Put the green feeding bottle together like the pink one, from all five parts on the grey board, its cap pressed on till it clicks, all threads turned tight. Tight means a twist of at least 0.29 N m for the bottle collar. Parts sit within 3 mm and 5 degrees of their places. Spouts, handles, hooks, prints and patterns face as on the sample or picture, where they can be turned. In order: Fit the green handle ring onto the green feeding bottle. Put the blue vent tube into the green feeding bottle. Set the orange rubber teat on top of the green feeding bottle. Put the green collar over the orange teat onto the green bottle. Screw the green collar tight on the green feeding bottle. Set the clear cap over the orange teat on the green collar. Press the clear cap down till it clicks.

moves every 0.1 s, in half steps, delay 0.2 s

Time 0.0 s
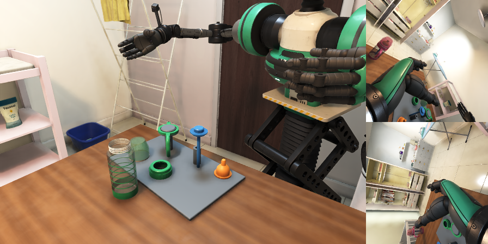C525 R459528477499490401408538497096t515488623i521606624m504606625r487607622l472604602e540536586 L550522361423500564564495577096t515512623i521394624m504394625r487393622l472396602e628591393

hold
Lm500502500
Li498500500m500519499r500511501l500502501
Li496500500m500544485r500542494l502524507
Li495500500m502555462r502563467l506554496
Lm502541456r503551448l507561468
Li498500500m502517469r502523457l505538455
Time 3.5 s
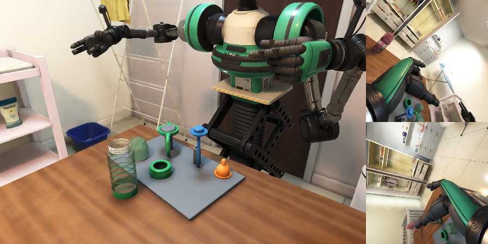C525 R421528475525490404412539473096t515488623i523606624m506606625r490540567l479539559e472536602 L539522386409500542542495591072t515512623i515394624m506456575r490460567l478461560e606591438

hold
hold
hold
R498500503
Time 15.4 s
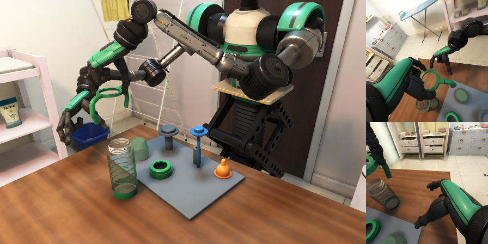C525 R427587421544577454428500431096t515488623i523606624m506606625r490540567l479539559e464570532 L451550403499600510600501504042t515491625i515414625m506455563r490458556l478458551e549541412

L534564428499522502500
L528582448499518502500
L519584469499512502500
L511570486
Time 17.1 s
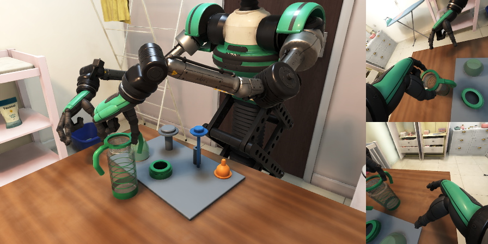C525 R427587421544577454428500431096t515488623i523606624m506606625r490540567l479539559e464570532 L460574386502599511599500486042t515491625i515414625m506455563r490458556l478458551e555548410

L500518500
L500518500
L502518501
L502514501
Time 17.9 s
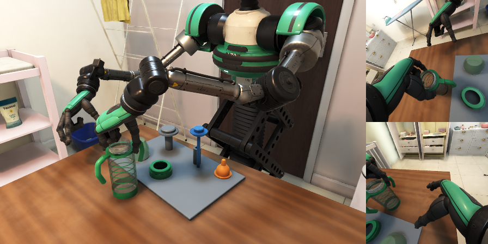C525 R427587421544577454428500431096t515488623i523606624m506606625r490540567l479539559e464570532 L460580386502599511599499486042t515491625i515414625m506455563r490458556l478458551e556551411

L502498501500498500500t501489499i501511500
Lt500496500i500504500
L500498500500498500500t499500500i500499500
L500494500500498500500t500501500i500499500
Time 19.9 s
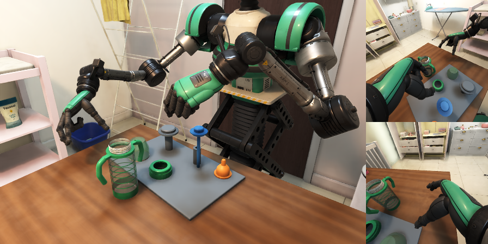C525 R427587421545577454428500431096t515488623i523606624m506606625r490540567l479539559e464570532 L503562401472586542586503551026t515482624i515426625m506457574r490460566l478460559e602571410

L552528528512484501500i500498500
L533530523507492501500
L514522514
hold
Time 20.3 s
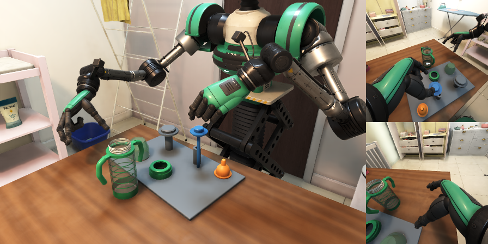C525 R427587421544577454428500431096t515488623i523606624m506606625r490540567l479539559e464570532 L512567406466583545580501559028t515483624i515423625m506456575r490460566l478460559e616575418

hold
hold
L496512505t500498500i500501500
L494526511t500494500i500505500m500500499r500500499
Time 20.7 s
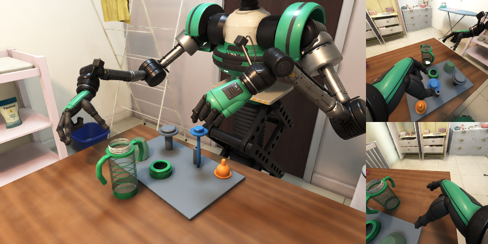C525 R427587421544577454428500431096t515488623i523606624m506606625r490540567l479539559e464570532 L512568407466582545580500560028t515483624i515423625m506456575r490460566l478460559e617576419

L490536515t500498500i500502500r500499500
L489534517t500497500i500503500
L489532514t500501500i500499500m500500501
L491526511i499500500
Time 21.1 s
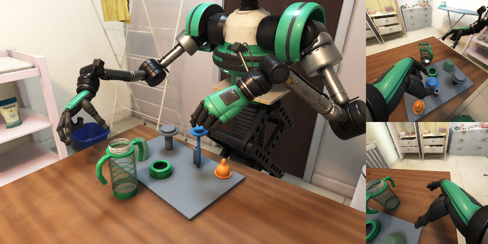C525 R427587421544577454428500431096t515488623i523606624m506606625r490540567l479539559e464570532 L510575410467583546580500559023t515479624i515427625m506457574r490459566l478460559e618578421

L495516506i500499500
Lr500501500
hold
Lt500498500i500502500
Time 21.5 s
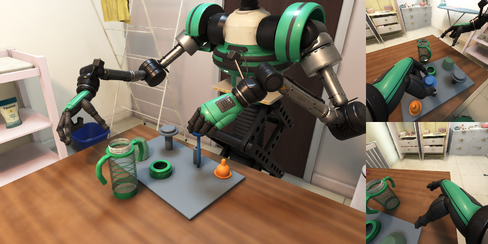C525 R427587421544577454428500431096t515488623i523606624m506606625r490540567l479539559e464570532 L509578411467583545580500559024t515480624i515425625m506457575r490460566l478460559e618579423

Lt500495500i500504500
L500500500i500504500
Lt500496500i500504500
Lt500496500i500504500
Lt500499500i500501500
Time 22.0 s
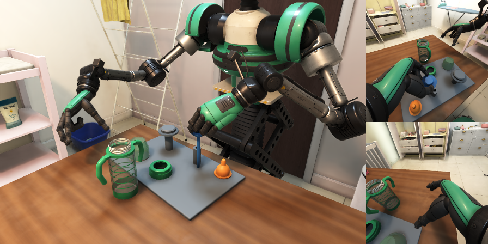C525 R427587421544577454428500431096t515488623i523606624m506606625r490540567l479539559e464570532 L509578411467583545580500559019t515476624i515429625m506457575r490460566l478460559e618579423

Lt500494499i500507499m500500498r500499498l500500499
Lt500494499i500507499m500500497r500500497l500500497
Lm500500497r500500497
Lt500493499m500500497r500500497
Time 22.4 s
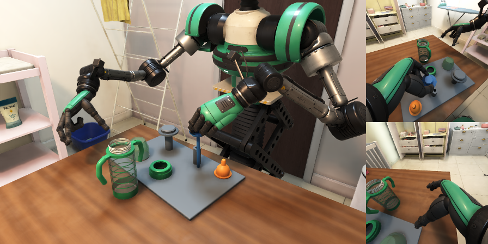C525 R427587421544577454428500431096t515488623i523606624m506606625r490540567l479539559e464570532 L509578411467583545580500559016t515475624i515431625m506457573r490460565l478460558e618579423

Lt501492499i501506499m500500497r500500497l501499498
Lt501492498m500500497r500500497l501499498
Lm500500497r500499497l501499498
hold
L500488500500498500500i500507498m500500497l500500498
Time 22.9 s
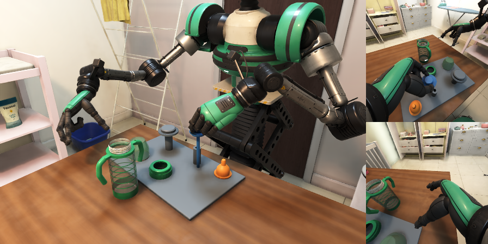C525 R427587421544577454428500431096t515488623i523606624m506606625r490540567l479539559e464570532 L509578411467583545580500559015t515474624i516432626m506456568r490459560l479459554e618579423

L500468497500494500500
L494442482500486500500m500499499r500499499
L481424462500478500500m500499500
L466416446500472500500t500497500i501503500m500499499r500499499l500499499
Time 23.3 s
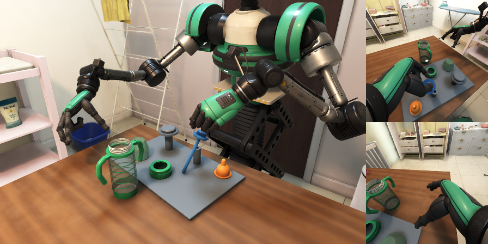C525 R427587421544577454428500431096t515488623i523606624m506606625r490540567l479539559e464570532 L509573409465583544578500563006t516468623i516438624m506456565r490459559l479459553e616578420

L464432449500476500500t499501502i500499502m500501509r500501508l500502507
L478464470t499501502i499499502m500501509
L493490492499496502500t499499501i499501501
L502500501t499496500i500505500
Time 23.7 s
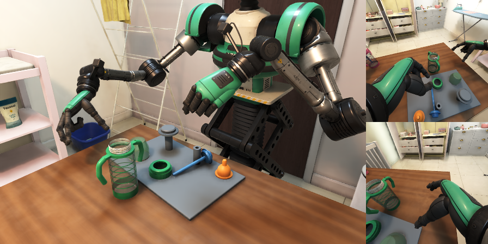C525 R427587421544577454428500431096t515488623i523606624m506606625r490540567l479539559e464570532 L503560400458583538567500574006t515468624i515437626m506457573r490460565l478461559e606573413

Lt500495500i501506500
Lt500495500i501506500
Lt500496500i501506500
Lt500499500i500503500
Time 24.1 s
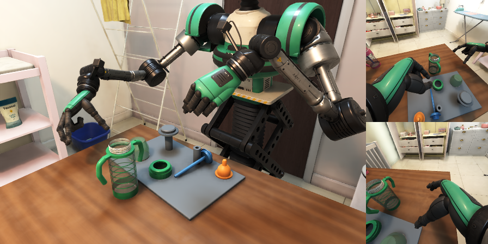C525 R427587421544577454428500431096t515488623i523606624m506606625r490540567l479539559e464570532 L503560400458582537567501574000t515463624i516443626m506457574r490459566l478461559e606574413

L503502502497504500500t500508500i499492500
L505506507490508503500t500514500i499485499
L511510511483514505500t500518500i499481500
L516514515479520507500t500515500i499485500
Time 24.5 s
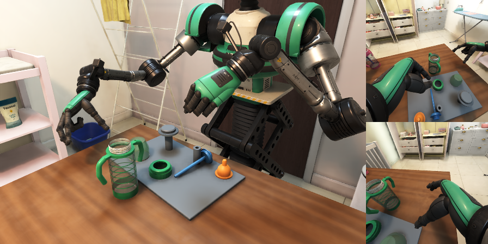C525 R427587421544577454428500431096t515488623i523606624m506606625r490540567l479539559e464570532 L503560400458583536569503572005t515468624i516439626m506457574r490459566l478461559e607574413

L519518518475524509500
L519520518473524509500
L519522518473524509500
L519522518473526509500
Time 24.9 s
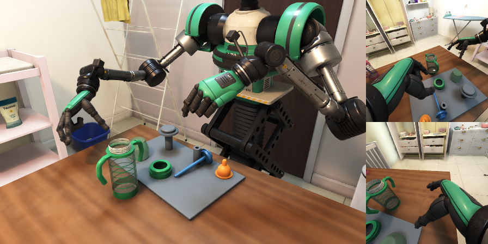C525 R427587421544577454428500431096t515488623i523606624m506606625r490540567l479539559e464570532 L506564403459586529578518560027t515482624i515424626m506457574r490459566l478461559e615575417

L519522518473526509500
L519522518473526509500
L519522518473526509500
L519522518473526509500
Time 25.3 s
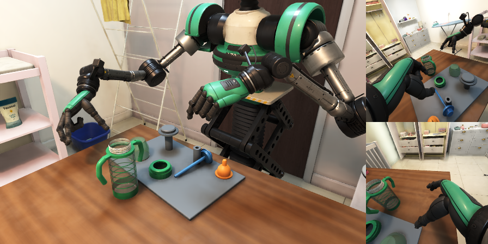C525 R427587421544577454428500431096t515488623i523606624m506606625r490540567l479539559e464570532 L511569407458589518587534537027t515483624i515424626m506457574r490459566l478461559e624575422

L519522518472524506500
L519522518474524507500
L518522519473526509500
L518524516473526509500
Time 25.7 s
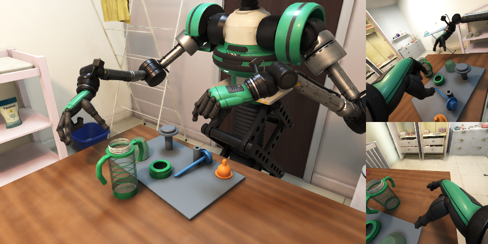C525 R427587421544577454428500431096t515488623i523606624m506606625r490540567l479539559e464570532 L514573410456589510589542517027t515483624i515424626m506457574r490459566l478461559e632574426

L518524516471526508500
L518524516471526508500
L518524516473526509500
L518524516473526509500
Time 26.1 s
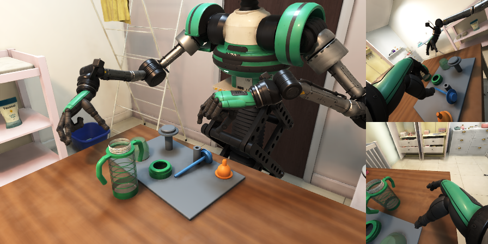C525 R427587421544577454428500431096t515488623i523606624m506606625r490540567l479539559e464570532 L517578413452588501587548492027t515483624i515424626m506457574r490459566l478461559e638572431

L518526516474524507500
L518526516471524508500
L518526516471526508500
L516526515471526508500
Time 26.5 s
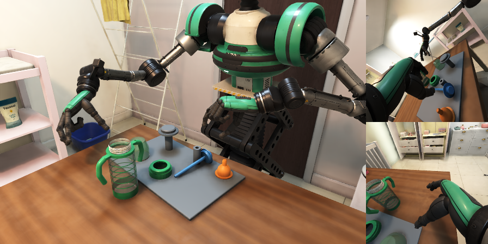C525 R427587421544577454428500431096t515488623i523606624m506606625r490540567l479539559e464570532 L520583416447584493581549468027t515483624i515424626m506457574r490459566l478461559e643572435

L514528514474526507500
L513530513473526509500
L511528511474524507500
L508526509477522507500
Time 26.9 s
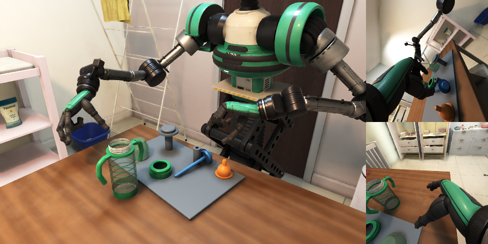C525 R427587421544577454428500431096t515488623i523606624m506606625r490540567l479539559e464570532 L524589419439579488569544442027t515483624i515424626m506457574r490459566l478461559e645572439

L504526508483516505500
L498530506492508501500
L496524505
L497512500498500499500
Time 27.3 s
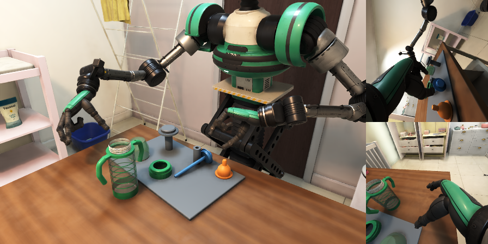C525 R427587421544577454428500431096t515488623i523606624m506606625r490540567l479539559e464570532 L524594420436576486562540432027t515483624i515424626m506457574r490459566l478461559e644574441

hold
hold
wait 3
L499498502
hold
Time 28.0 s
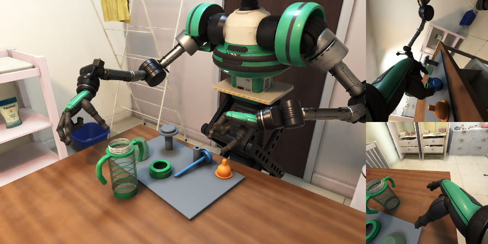C525 R427587421544577454428500431096t515488623i523606624m506606625r490540567l479539559e464570532 L524596420437576485562539432027t515483624i515424626m506457574r490459566l478461559e644574441

hold
hold
L494512498t500498500i500502500
L487524497
L482534496500502500500
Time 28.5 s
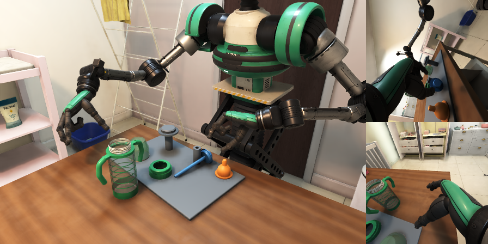C525 R427587421544577454428500431096t515488623i523606624m506606625r490540567l479539559e464570532 L523596420437576485562539432027t515482624i515424626m506457574r490459566l478461559e644574441

L480534497
L481530498
L484524498
L491514498
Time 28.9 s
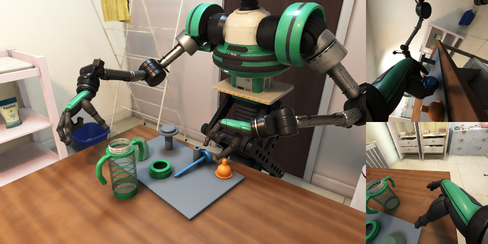C525 R427587421544577454428500431096t515488623i523606624m506606625r490540567l479539559e464570532 L519603419437576486561539431025t515481624i515426626m506457574r490459566l478461559e640577440

hold
hold
L502500501t500497500i500504500
Lt500495500i500506500
L500500500t500495500i500506500
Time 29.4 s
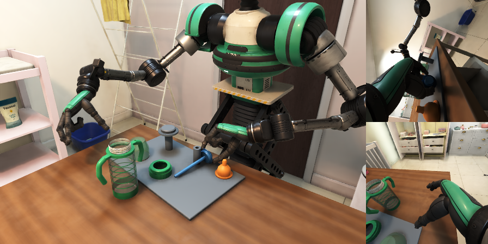C525 R427587421544577454428500431096t515488623i523606624m506606625r490540567l479539559e464570532 L518605419437576486561539431025t515481624i515426626m506457574r490459566l478461559e639578440

Lt500495500i500506500
Lt500498499i500504499
Lt500493498i501509497m500500499r500500498l501499499
Lt501487497i502514496m500500497r500500497l501500497
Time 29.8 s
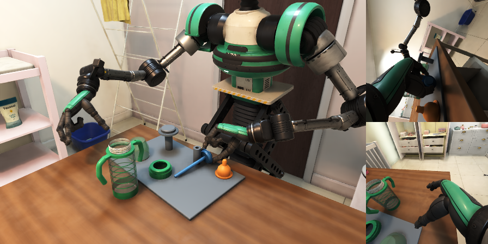C525 R427587421544577454428500431096t515488623i523606624m506606625r490540567l479539559e464570532 L518605419437576486561539431019t515477625i515430626m506457574r490459566l478461559e639578440

Lt501484497i502515496l501500497
Lm500500497r500500497l501500497
Lm500500497r500500497l501500497
Lm500500497
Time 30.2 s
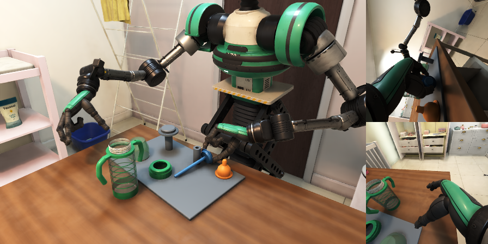C525 R427587421544577454428500431096t515488623i523606624m506606625r490540567l479539559e464570532 L518605419437576486561539431018t515477625i515432625m507457571r490460563l479461556e639578440

Lm500500497r500500497l500500498
hold
Lm500500497r499500497l500499498
L503492500502498501500
L508480496506496499500m500500497r500499498
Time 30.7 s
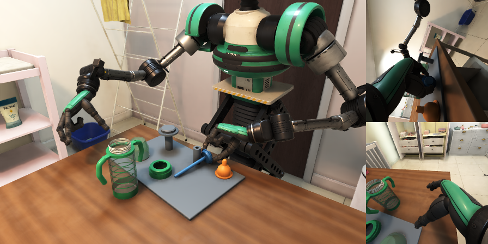C525 R427587421544577454428500431096t515488623i523606624m506606625r490540567l479539559e464570532 L518605419437576486561539431018t515477625i515432625m507457567r491460559l479461553e639578440

L514464488514492496500m500499498l500499499
L519450476522486492500
L514438466526482490500m500499499r499499499
L505434458530480488500
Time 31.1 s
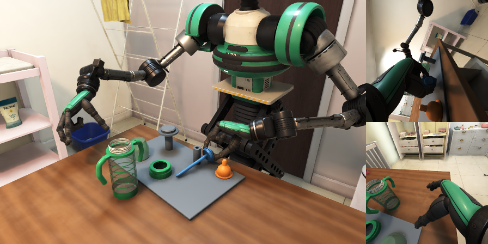C525 R427587421544577454428500431096t515488623i523606624m506606625r490540567l479539559e464570532 L520600418438578488565542436018t515477625i515432625m507456564r490459557l479460552e641576439

L493430454531480489500r500499499l500499499
L483432451533478488500
L474434452533478488500
L467436454533478488500
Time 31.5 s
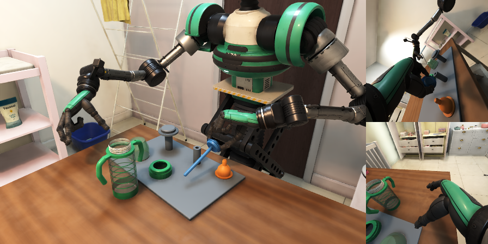C525 R427587421544577454428500431096t515488623i523606624m506606625r490540567l479539559e464570532 L521587409446584497576548456018t515477625i515432625m507455563r490458556l478459551e639571430

L464438459531478489500
L460438461531478489500
L454440461531478489500
L451440462533480488500
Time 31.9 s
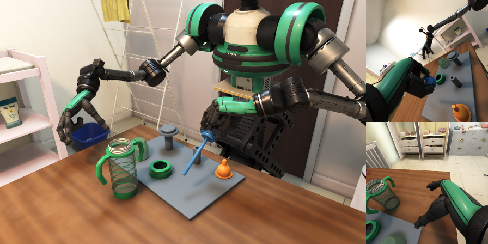C525 R427587421544577454428500431096t515488623i523606624m506606625r490540567l479539559e464570532 L515574401453588508585548479018t515477625i515432625m507455563r490458556l478458551e631566417

L449442465531478489500
L446442468531478489500
L444444471531478489500
L440444473531478489500
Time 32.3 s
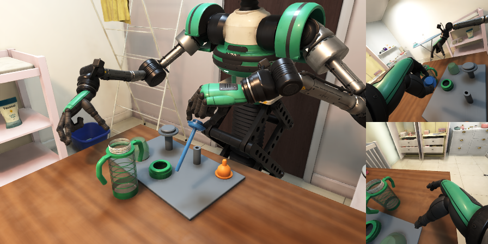C525 R427587421544577454428500431096t515488623i523606624m506606625r490540567l479539559e464570532 L505563394458588521590543503018t515477625i515432625m507455563r490458556l478458551e618562408

L439446475530478488500
L439448477530478488500
L436450481531478489500
L434452484531478489500
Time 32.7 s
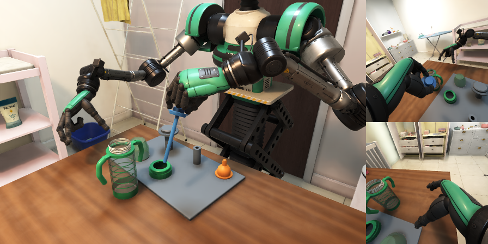C525 R427587421544577454428500431096t515488623i523606624m506606625r490540567l479539559e464570532 L493552389461586534591532525018t515477625i515432625m507455563r490458556l478458551e602558402

L433454485530478488500
L430456488530478488500
L429462490530476488500
L427468493531478489500
